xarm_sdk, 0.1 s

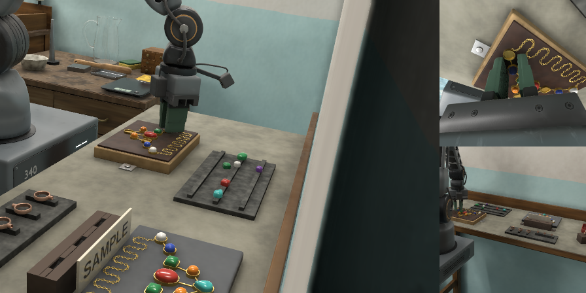R 379 116 881, -1 -1 -100, 71 -71 0, 17. Camera 665 -718 1166, -20 92 -34, 96 26 14
arm.set_servo_cartesian([378.8, 116.3, 881.3, -180.0, 0.5, 45.0])
arm.set_gripper_position(156)

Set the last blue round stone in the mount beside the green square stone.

arm.set_servo_cartesian([378.8, 116.3, 885.8, -180.0, 0.6, 45.0])
